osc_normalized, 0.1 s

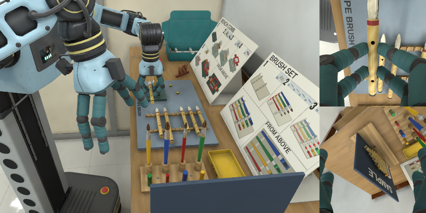R 410 -306 305, 26 0 -97, 33 94 9, 112, tips 19 -66 131, 19 66 131, -19 66 131, -19 -66 131. L 399 117 113, 1 0 -100, 97 24 1, 7, tips 19 11 129, 19 -11 129, -19 -11 129, -19 11 130. Base. Camera 532 -643 583, -11 81 -57, 99 14 2

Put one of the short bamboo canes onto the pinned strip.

[0.000, 0.000, 0.000, 0.000, 0.000, 0.000, -1.00, 0.000, 0.000, 0.000, 0.000, 0.000, 0.000, 0.000, 0.000, 0.000, 0.000, 0.000, 0.000, -0.016, 0.121, 0.069, 0.000, 0.000, 0.000, 1.00, 0.000, 0.000, 0.000, 0.000, 0.000, 0.000, 0.000, 0.000, 0.000, 0.000, 0.000, 0.000, 0.000, 0.000, 0.000]
